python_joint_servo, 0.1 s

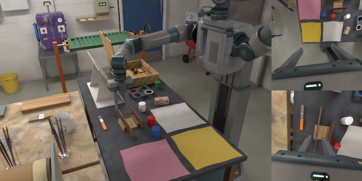R joints 84 9 -83 67 -98 93 -29, 711 -9 133, 0 0 -100, -100 7 0, 49. L joints 170 46 -139 127 -41 82 -126, 370 275 440, 0 0 -100, 0 -100 0, 128. Torso joints 753. Base. Camera 1091 976 791, -38 -80 -47, -89 45 -4
right.servo_j([1.469, 0.160, -1.445, 1.165, -1.709, 1.627, -0.507])
right.gripper.move(0.049)
left.servo_j([2.971, 0.801, -2.421, 2.213, -0.710, 1.430, -2.204])
left.gripper.move(0.128)
torso.move(0.753)
base.move(0.000, 0.000, 0.000)

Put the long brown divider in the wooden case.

right.servo_j([1.447, 0.159, -1.456, 1.160, -1.723, 1.606, -0.511])
right.gripper.move(0.041)
